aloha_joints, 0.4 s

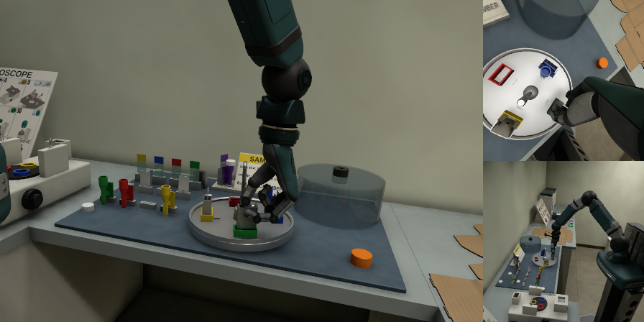R joints 53 44 101 38 45, 369 -357 69, 7 63 -77, -14 -76 -63, 0, tips 19 45 118, 20 42 64, 5 45 116. Torso joints 728. Base. Camera -186 -270 313, 96 -12 -26, -10 -99 7
[0.930, 0.762, 1.766, 0.668, 0.793, 0.00, 0.019, 0.045, 0.118, 0.020, 0.042, 0.064, 0.005, 0.045, 0.116, 0.728, 0.000, 0.000, 0.000]

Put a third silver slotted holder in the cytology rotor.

[0.928, 0.768, 1.766, 0.661, 0.794, 0.00, 0.006, 0.048, 0.116, 0.021, 0.042, 0.064, 0.004, 0.044, 0.117, 0.728, 0.000, 0.000, 0.000]
